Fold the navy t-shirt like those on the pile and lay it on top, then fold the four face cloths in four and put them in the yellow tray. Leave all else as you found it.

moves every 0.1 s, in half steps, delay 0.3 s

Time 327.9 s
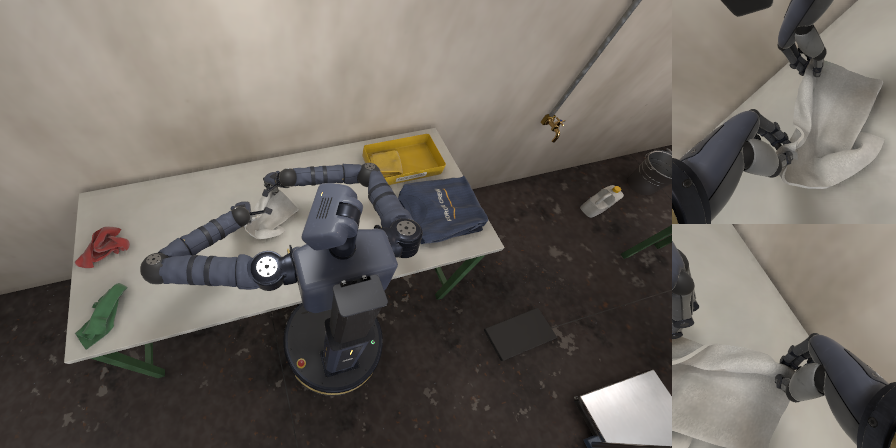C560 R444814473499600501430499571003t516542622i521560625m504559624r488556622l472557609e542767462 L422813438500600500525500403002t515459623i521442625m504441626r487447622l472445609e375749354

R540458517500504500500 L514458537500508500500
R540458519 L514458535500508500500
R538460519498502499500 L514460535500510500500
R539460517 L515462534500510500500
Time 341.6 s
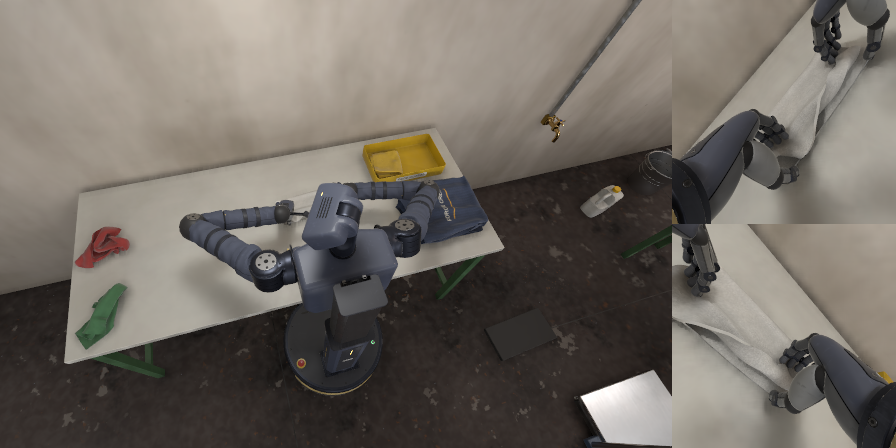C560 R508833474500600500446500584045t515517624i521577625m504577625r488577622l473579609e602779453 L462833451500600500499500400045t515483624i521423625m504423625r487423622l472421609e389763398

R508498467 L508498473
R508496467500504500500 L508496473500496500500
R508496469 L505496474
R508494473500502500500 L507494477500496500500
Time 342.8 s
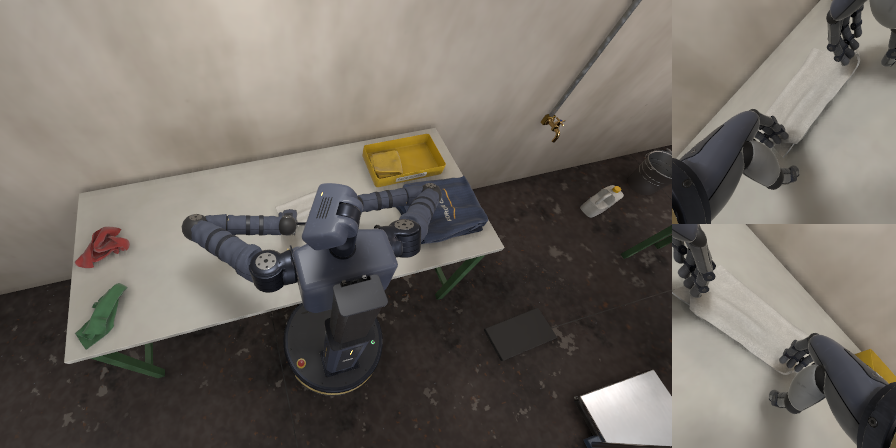C560 R513828457500600500453500588045t515517624i521577625m504577625r488577622l473579609e605781451 L467828437500600501507501400045t515483624i521423625m504423625r487423622l472421609e390765399

R500490500 L500490500
hold
L500500500
hold
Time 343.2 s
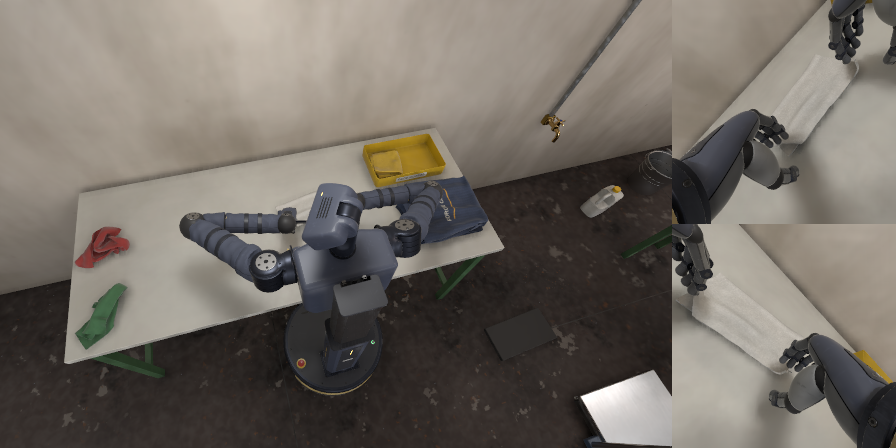C560 R514822456500600500453500588045t515517624i521577625m504577625r488577622l473579609e605779452 L467822436500600501507501400045t515483624i521423625m504423625r487423622l472421609e389762398

L497500501
R499498502502496501500 L485490507500496500500
R498494506502492501500t500499500i500501500r500501500l500501500 L469480514500492500500t500501500i500499500m500499500r500499500
R495490507500486500500 L452470520502486501500
R493486508500482500500m500501500l500502500 L437462525502482501500r500499500l500499500
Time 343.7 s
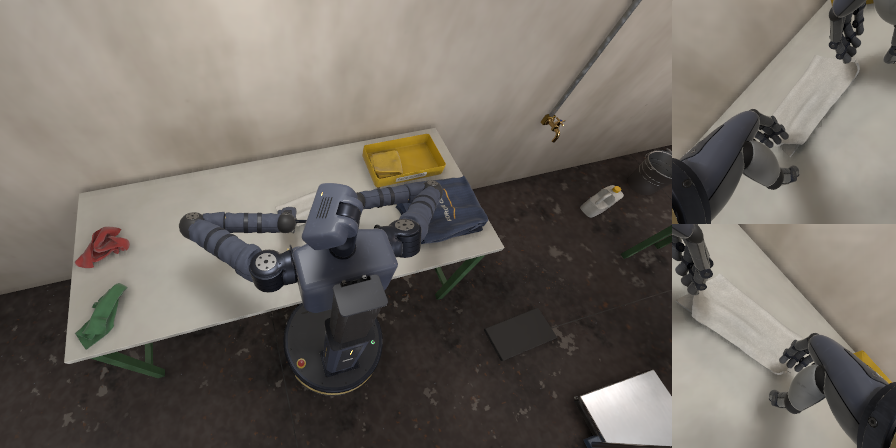C560 R514822456500600500452500588045t515517624i521577625m504577625r488577622l473579609e605778452 L466822437500600500507500400045t515483624i521423625m504423625r487423622l472421609e389762398

R491484512502480501500i500501500r500501500e509476504 L425456527502480501500t500501500i500499500m500499500r500499500
R491486512502478501500t500499500i500501500m500502500r500501500 L418454524504478501500t500502500i500499500m500499500r500499500l500498500e474464443
R489488511502476501500i500501500r500501500l500501500 L416458517504476501500i500499500m500499500e477466442
R489490511502476501500t500498500i500501500r500502500l500501500 L417464509504476501500i500499500m500499500r500499500e478480438
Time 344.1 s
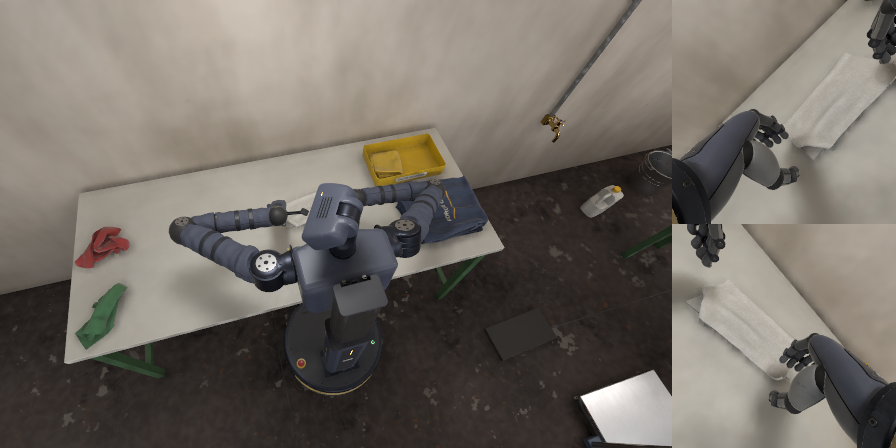C560 R512820458499600501443499582047t515516624i521578625m504578625r488578622l473580609e607776452 L455815442500600501519501402046t515484624i521423625m504422625r487422622l472420609e384757391

R489494511500476500500i500501500r500501500 L417472498501476503500i500499500m500499500r500499500e481492437
R488496510500476500500r500501500 L418480486501476503500e481496431
R485498511501476503500 L416486479501474503500e490494426
R486500510499474502500 L416488473501474503500
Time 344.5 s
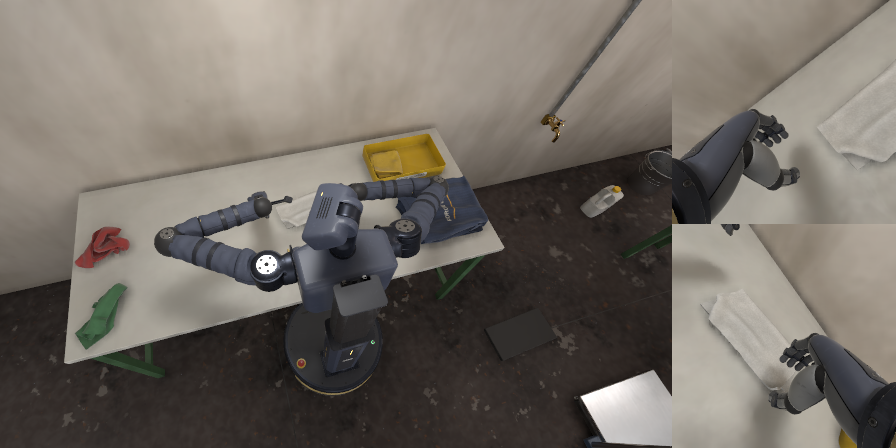C560 R510817461499600502429498570049t515515624i521579625m504579625r488579622l473581609e609772452 L436806445499600504536504407049t515485624i521422625m504421625r487421622l472419609e378750377

R483500511500474500500 L414490467501472503500
R481498510502474501500 L412490467504472501500
R479500509501472503500 L409492463502474501500
R479500509499472502500 L408492461501474503500
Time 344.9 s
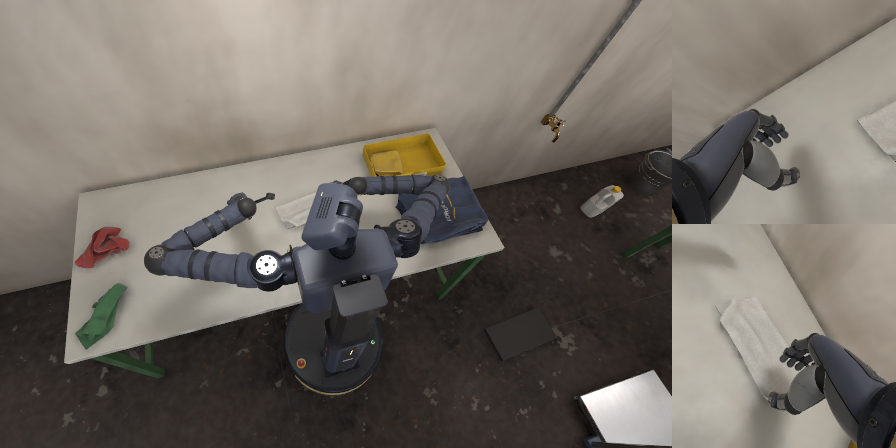C560 R507817463498600501417498555050t515514624i521579625m504579625r487580622l473581609e609769452 L418803440497600504553505416049t515485624i521421625m504421625r487420622l472419609e375750361

R479500509500474500500 L411492460501472503500
R479498509500474500500 L411494458501472503500
R477500509499474502500 L411496458501472503500
R478500507499474502500 L412496456501474503500
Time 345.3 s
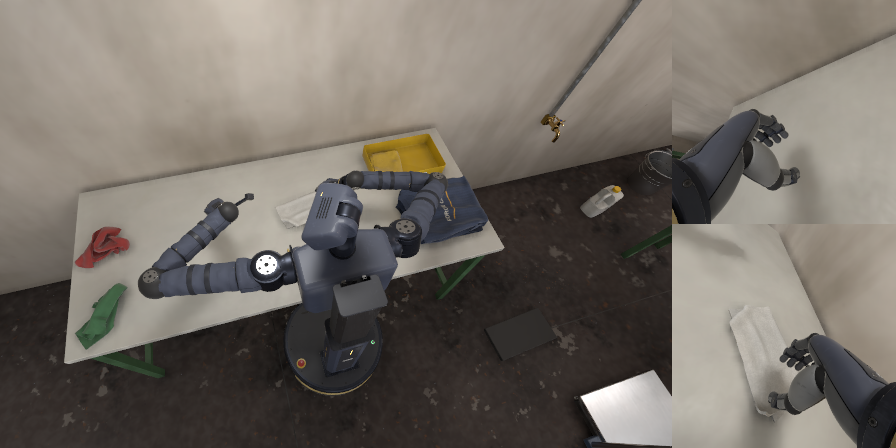C560 R502817465498600501407497537050t515514624i521579625m504579625r487580622l473581609e607768454 L397801431495600505570507429049t515485624i521421625m504421625r487420622l472419609e376750343

R479500505502472501500 L416496455501474503500
R481500506502472501500 L419496454501472503500e517508455
R481500506499476502500e479496511 L423498454501474503500e516510459
R481500506500478500500 L429500451501476503500e517506461
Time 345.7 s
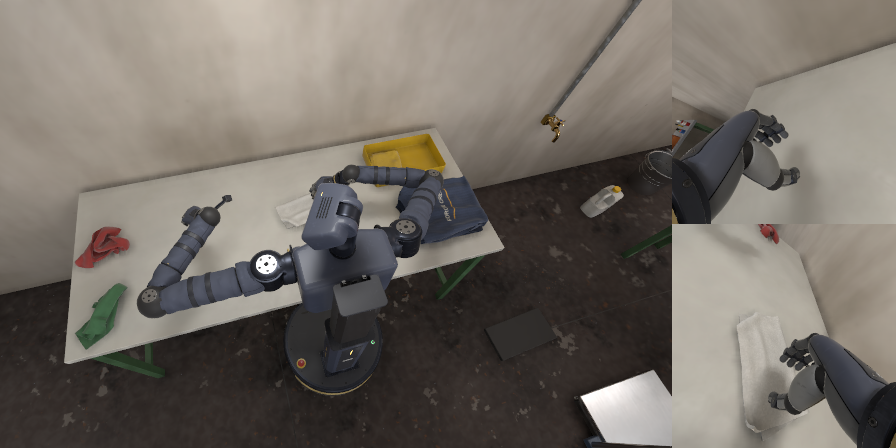C560 R497817467497600501402497517050t515514624i521579625m504579625r487580622l473581609e603767457 L378800422492600505583509445049t515485624i521421625m504421625r487420622l472419609e379750329

R480502503500478500500 L433500445501476503500e519502460
R480506503500480500500 L438500434499476502500e523506457
R480506503500482500500 L442498427499478502500
R480508503500482500500 L446500422499478502500
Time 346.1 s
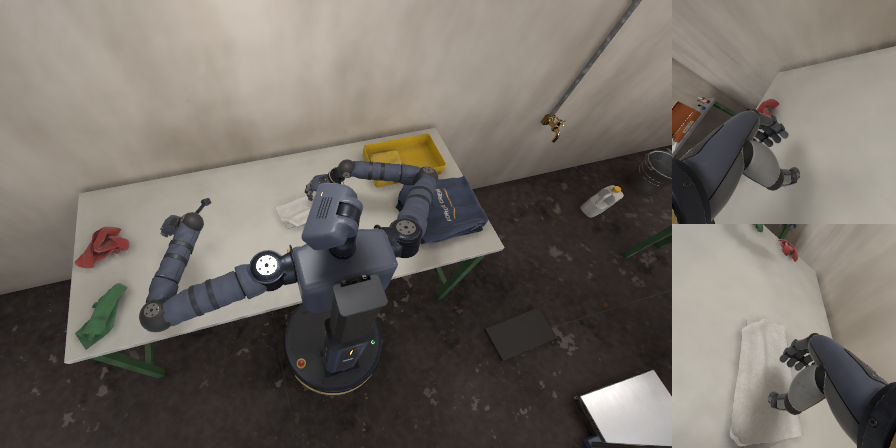C560 R493817468496600501400496498050t515514624i521579625m504579625r487580622l473581609e598766459 L361800411490599504592511462049t515485624i521421625m504421625r487420622l472419609e382751319

R480510501500480500500 L448500418501476503500
R480512501500480500500 L449500414501476503500
R482514502500482500500 L451500415499478502500
R485516501500482500500 L449500414499478502500e531506463
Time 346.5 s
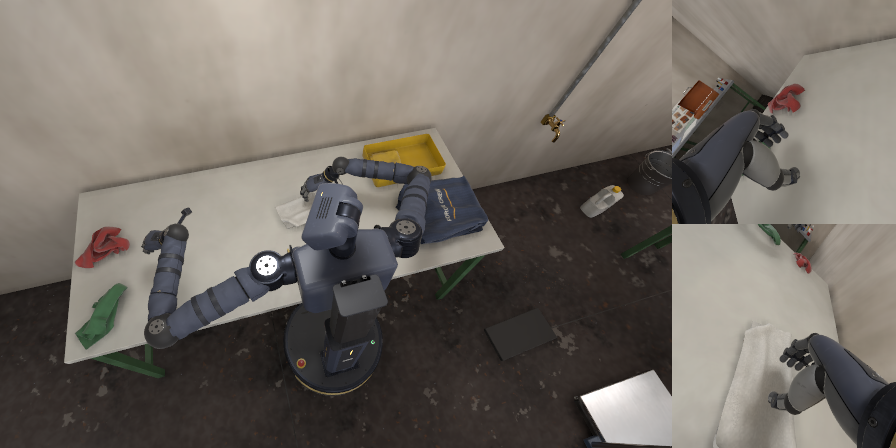C560 R488819469496600500401496483050t515514624i521579625m504579625r487580622l473581609e592768461 L348800395489599502597512478049t515485624i521421625m504421625r487420622l472419609e388752309

R489516500500482500500e478510502 L448500416499478502500e528508466
R491516501499482502500 L447500420499478502500e525506473
R491518501500486500500 L446502424499478502500e517500483
R494524500500490500500 L446508424500480500500e517502483
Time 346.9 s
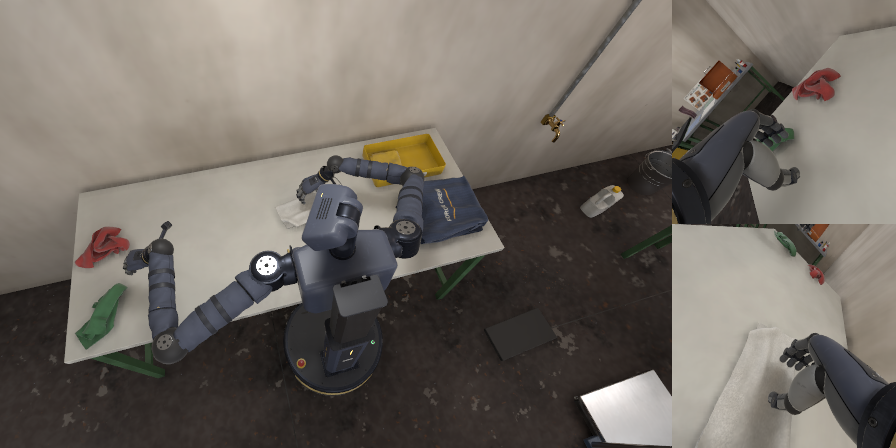C560 R484822469497600499405497469050t515514624i521579625m504579625r487580622l473581609e586771463 L337800375487599500599513496049t515485624i521421625m504421625r487420622l472419609e396753299

R494524500500492500500 L449508431500482500500e510504491
R498524499500492500500 L452508439499484502500
R500520500500494500500 L464506454499488502500
R499514502502496501500 L476504467500492500500
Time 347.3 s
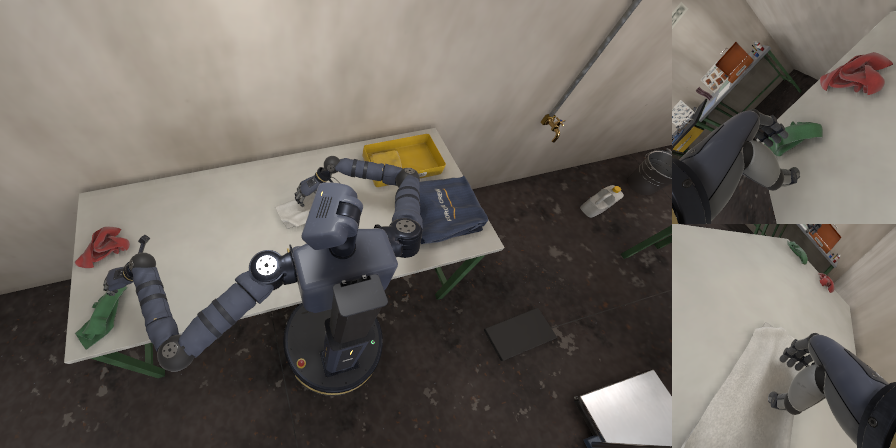C560 R483826469496600498409496460050t515514624i521579625m504579625r487580622l473581609e582773463 L325801358487599498599513511049t515485624i521421625m504421625r487420622l472419609e400754294

L487502482500496500500
hold
hold
R500500500
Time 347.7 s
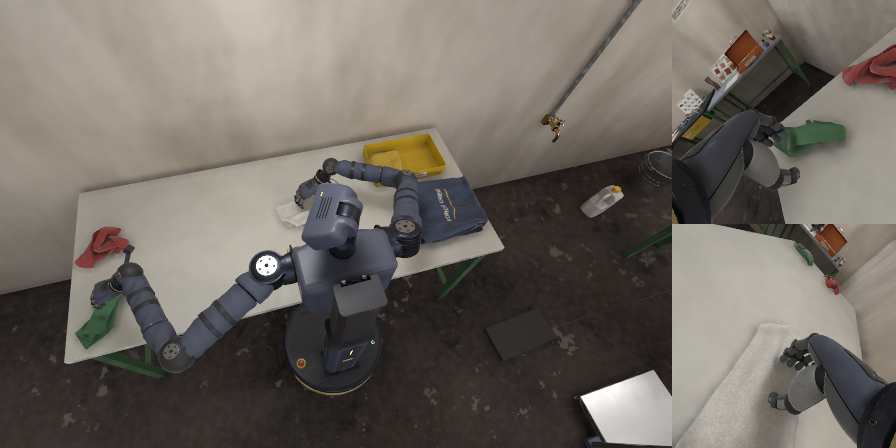C560 R482830469496600499410496456050t515514624i521579625m504579625r487580622l473581609e580775462 L318802349487599497597513519049t515485624i521421625m504421625r487420622l472419609e401754293

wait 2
R501506498498500499500
R501514498
R500518500
R500518500
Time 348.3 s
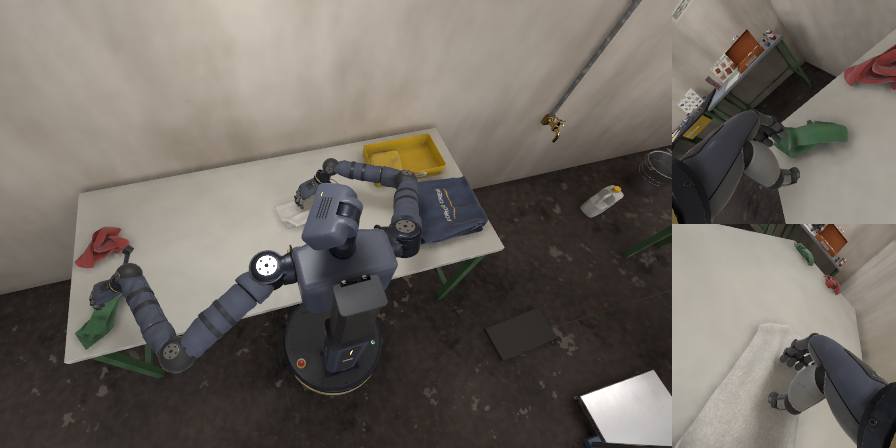C560 R482831469496600499410496456050t515514624i521579625m504579625r487580622l473581609e580776462 L318802349487599497597513519049t515485624i521421625m504421625r487420622l472419609e401754293

hold
R500504500
hold
hold
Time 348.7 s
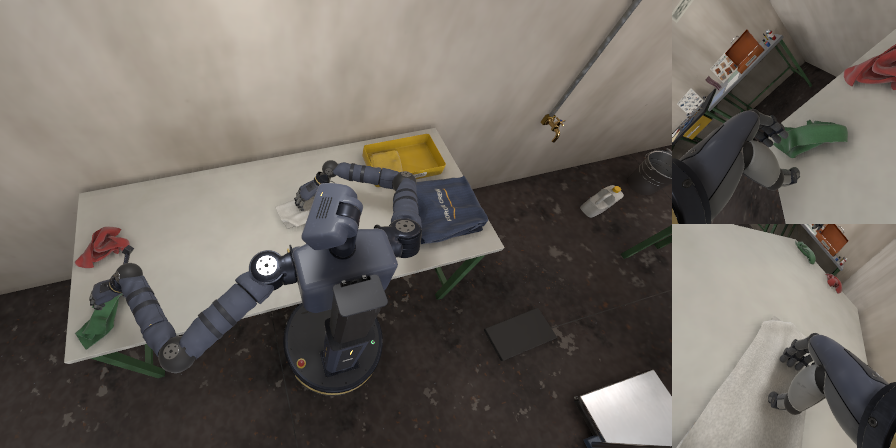C560 R482834468497600498410496456050t515514624i521579625m504579625r487580622l473581609e579777462 L318802349487599497597513519049t515485624i521421625m504421625r487420622l472419609e401754293

hold
R500502500
R500504500
hold
R500504500
hold
R500504500
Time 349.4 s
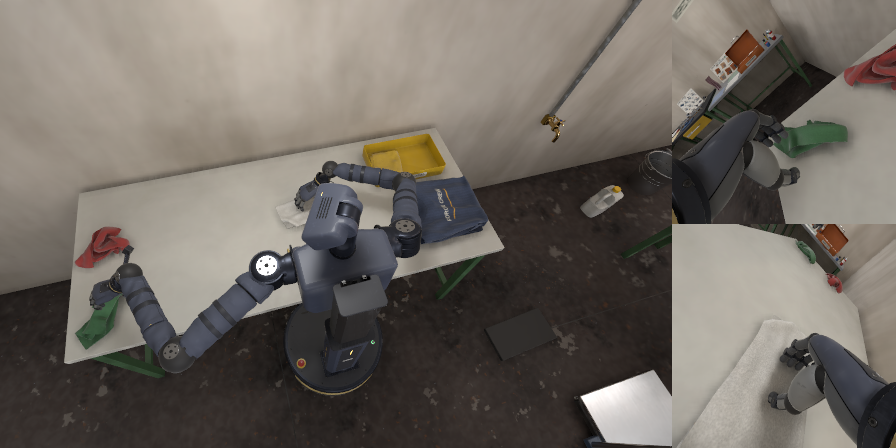C560 R482835469497600498410496456050t515514624i521579625m504579625r487580622l473581609e579778461 L318802349487599497597513519049t515485624i521421625m504421625r487420622l472419609e401754293

R500506500t501500500
hold
Rt501501500
R502506501t500503500i500498500m500498500r500497500l500498500
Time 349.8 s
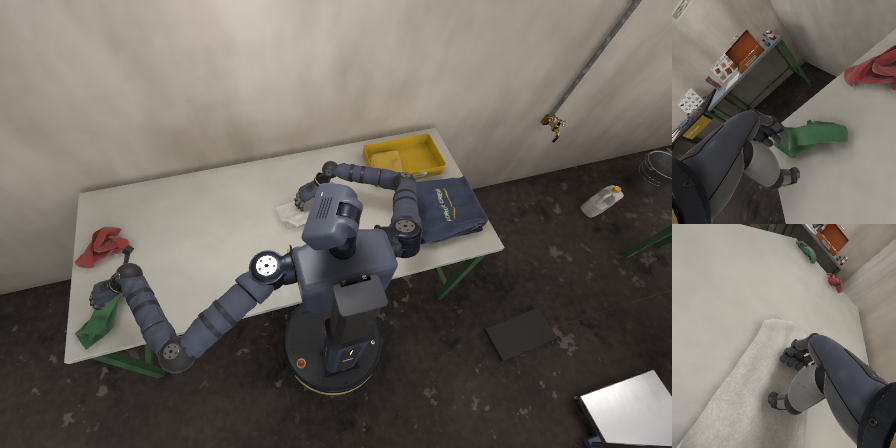C560 R482835469497600498410496456050t515514624i521579625m504579625r487580622l473581609e579778461 L318802349487599497597513519049t515485624i521421625m504421625r487420622l472419609e401754293

Rt500507500i500497500r500494500l500494500
Rt501513498i500493499m500497499r500494500
R500508500t501519497i500491499m500495499r500495500l500496500
Rt501516497i500491499m500495499r500496500l500497500
Rt501512498i500492499m500494500r500496500l500496500
Rt501507499i500493499m500495500r500495500l500495500
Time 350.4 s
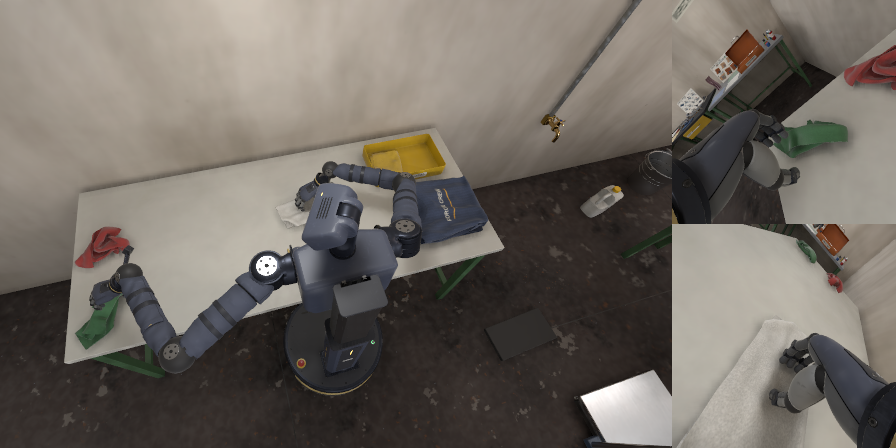C560 R482836469497600499410496456039t515521624i521575625m504577625r488574622l473576609e579778461 L318802349487599497597513519049t515485624i521421625m504421625r487420622l472419609e401754293

Rt500505499i500494499m500495500r500495500l500495500
R502506501t500502500i500497500r500495500l500495500
R502508501t500498501r500496500l500496500
Rt499496502i500500501m500499501l500497500
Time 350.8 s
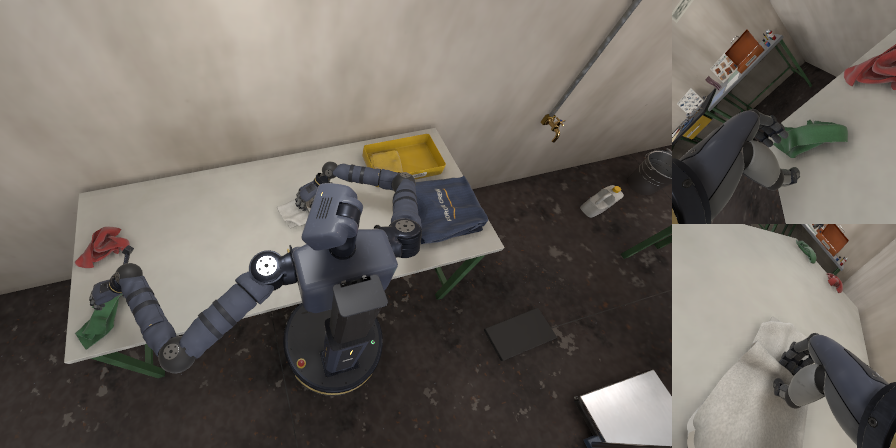C560 R482836469496600499410496456019t516535621i521566624m504570624r488569622l473571609e579778461 L318802349487599497597513519049t515485624i521421625m504421625r487420622l472419609e401754293

Rt499495502i500501501r500498500l500498500
R504508501499500497500m500499501r500498500l500498500
R504510501r500497500l500497500
Rt500498501i500499500m500498500
Rt500503500i500497500m500497500
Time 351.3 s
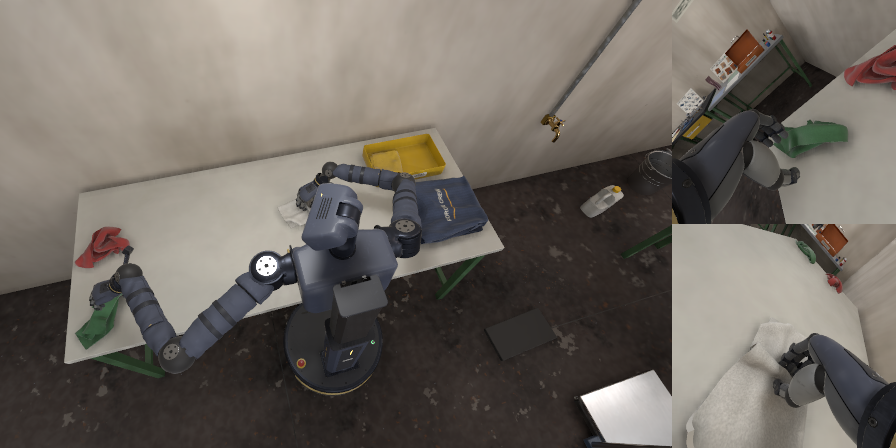C560 R482836468496600498410496456018t516533623i521565625m504567625r488564622l472566610e579779461 L318802349487599497597513519049t515485624i521421625m504421625r487420622l472419609e401754293

Rt500508498i500495499m500496499
Rt501511497i500493498m500495499r500499500l500499500
R503508499t501511497i500493498m500495499r500498500l500498500
R503508499
Rr500498500
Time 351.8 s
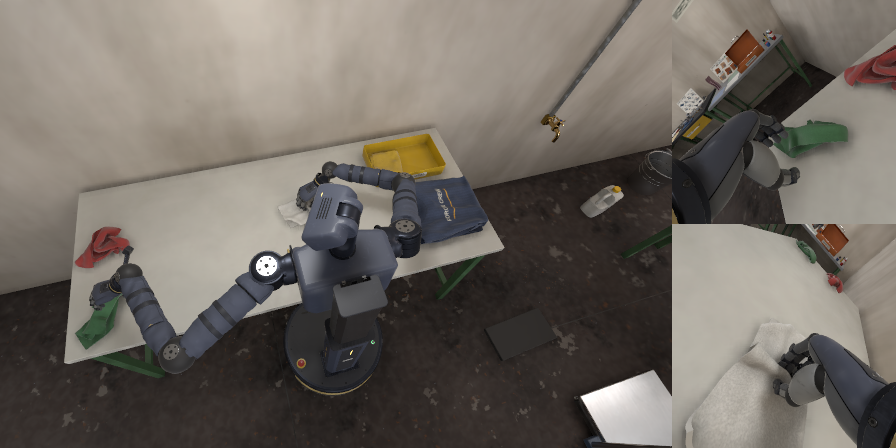C560 R482836468497600498410496456015t516534623i521563625m504566625r488562622l472563610e579779461 L318802349487599497597513519049t515485624i521421625m504421625r487420622l472419609e401754293

Rt500508498i500494499m501496500r500498500l500499500
Rt500508497m501496499l500499500
R502510501m500495499r500498500l500498500
Rt500509497i499493498m500495499r500498500
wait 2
